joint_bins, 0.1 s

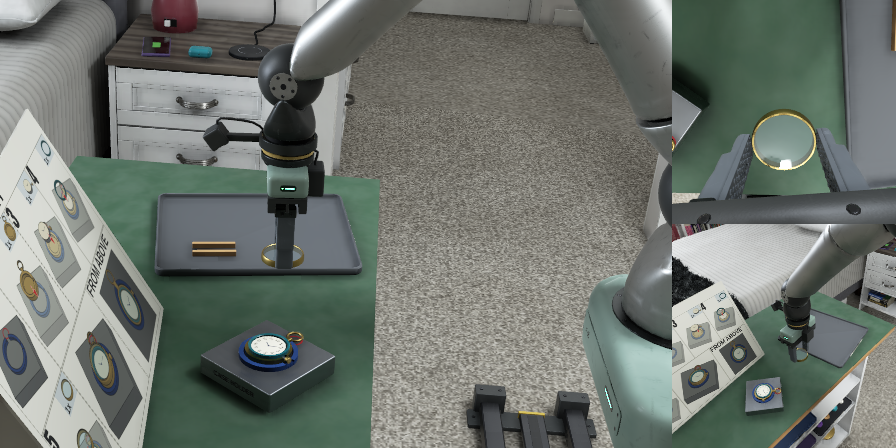R joints 10 29 0 109 0 42 -16, 521 -83 83, 0 0 -100, 11 -99 0, 53. Torso joints 445. Base. Camera 441 1099 708, 1 -90 -45, -100 -5 6

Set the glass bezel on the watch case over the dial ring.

117 127 129 129 127 128 141 109 128 128 128 128
